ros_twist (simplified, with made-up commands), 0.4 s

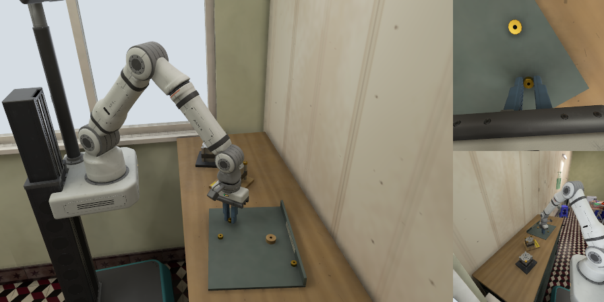R 461 -354 26, 1 0 -100, -71 71 -1, 16. Camera 237 -1171 735, 22 85 -48, 97 -25 -1

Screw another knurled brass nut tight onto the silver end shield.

twist: {linear: {x: 0.009, y: 0.076, z: 0.083}, angular: {x: 0.00, y: 0.00, z: 0.66}}
gripper: {position: 0.000}
